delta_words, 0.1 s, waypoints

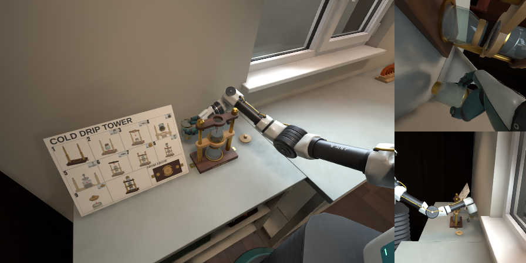R -37 562 621, -89 41 18, -20 0 -98, 52, tips 16 13 124, 23 80 125, 6 80 125, -10 42 57, -22 41 51. Base. Camera 662, 1 69 72, 100 -1 0

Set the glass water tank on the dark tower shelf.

R up 27 tipaway 0 close 14t501514498i499493499m500492498r501499501l500500500 B501500499
